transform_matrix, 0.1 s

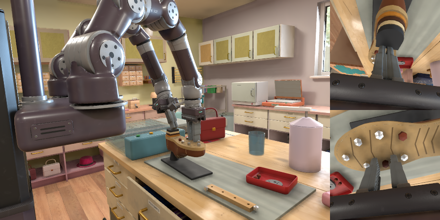R 463 -42 941, 1 0 -100, 8 100 0, 23. L 445 66 975, -4 -51 -86, 100 -8 0, 2. Base. Camera -96 -712 1178, 53 83 -14, 84 -54 -5
right matrix: -0.997 0.077 0.008 0.463 0.077 0.997 -0.003 -0.042 -0.008 -0.003 -1.000 0.941; gripper: 0.023
left matrix: 0.073 0.997 -0.041 0.445 0.859 -0.083 -0.506 0.066 -0.507 0.002 -0.862 0.975; gripper: 0.002
base: 0.000 0.000 0.000

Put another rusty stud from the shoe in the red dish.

right matrix: -0.997 0.077 0.007 0.465 0.077 0.997 -0.004 -0.042 -0.007 -0.003 -1.000 0.941; gripper: 0.000
left matrix: 0.070 0.997 -0.044 0.444 0.863 -0.082 -0.499 0.066 -0.501 -0.003 -0.865 0.965; gripper: 0.006
